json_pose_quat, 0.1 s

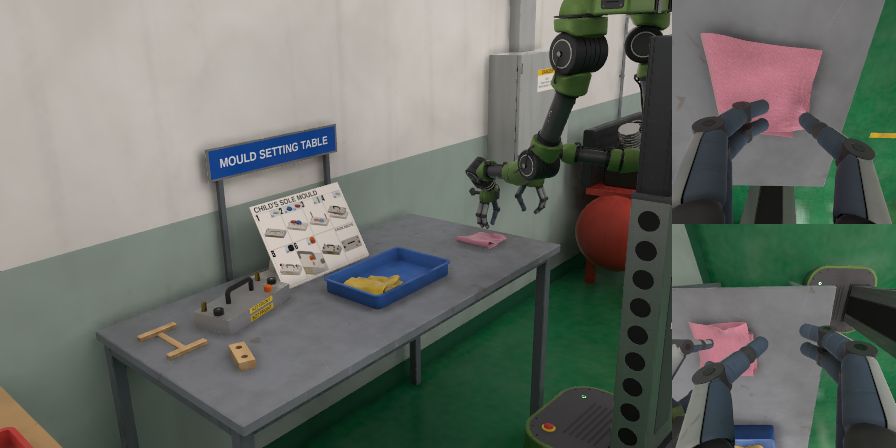R 393 -98 136, 0 0 -100, -99 -11 0, 35, tips 0 -26 146, 12 25 146, -12 25 146. L 529 -28 70, 0 0 -100, -3 -100 0, 33, tips 0 25 146, 12 -25 147, -12 -24 147. Base. Camera -810 1998 833, 70 -64 -30, -69 -73 -5
{"right": {"position": [0.393, -0.098, 0.136], "rotation": [0.000, -0.745, 0.667, 0.000], "gripper": 0.035, "thumb": [0.000, -0.026, 0.146], "index": [0.012, 0.025, 0.146], "middle": [-0.012, 0.025, 0.146]}, "left": {"position": [0.529, -0.028, 0.070], "rotation": [0.001, 1.000, -0.013, 0.000], "gripper": 0.033, "thumb": [0.000, 0.025, 0.146], "index": [0.012, -0.025, 0.147], "middle": [-0.012, -0.024, 0.147]}, "base": [0.000, 0.000, 0.000]}

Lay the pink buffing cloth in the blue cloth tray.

{"right": {"thumb": [0.000, -0.027, 0.145], "middle": [-0.012, 0.026, 0.146]}, "left": {"position": [0.531, 0.035, 0.072], "rotation": [0.000, 1.000, -0.013, -0.001], "gripper": 0.032, "index": [0.012, -0.024, 0.147]}}
